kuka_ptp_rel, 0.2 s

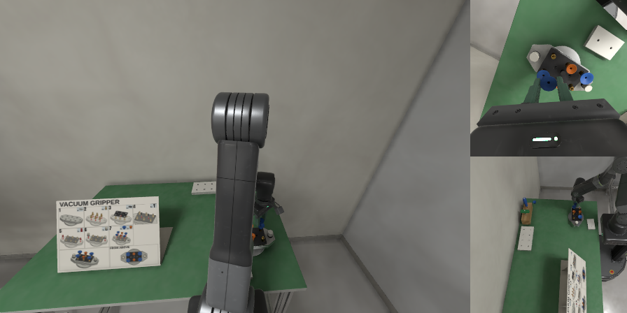R joints 16 29 109 0 42 128, 397 -165 991, 0 0 -100, -58 82 0, 32. Torso joints 533. Base. Camera -79 -8 1601, 87 -7 -49, -8 -100 0

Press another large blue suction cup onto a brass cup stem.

PTP_REL {A1 2.34, A2 0.37, A3 4.40, A4 0.00, A5 -4.76, A6 -2.35}
GRIP(22.5)
